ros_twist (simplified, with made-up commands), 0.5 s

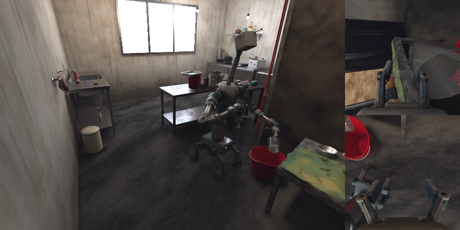R 434 -260 789, 24 8 -97, 35 -94 1, 96. L 560 234 594, 46 -85 -25, -10 23 -97, 48. Base. Camera 1151 -1556 1537, -74 54 -40, 59 81 0

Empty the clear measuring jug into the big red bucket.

right_twist: {linear: {x: 0.000, y: 0.000, z: 0.000}, angular: {x: 0.00, y: 0.00, z: 0.00}}
right_gripper: {position: 0.096}
left_twist: {linear: {x: -0.031, y: 0.055, z: 0.012}, angular: {x: -0.41, y: -0.20, z: -0.01}}
left_gripper: {position: 0.039}
cmd_vel: {linear: {x: 0.000, y: 0.000}, angular: {z: 0.000}}
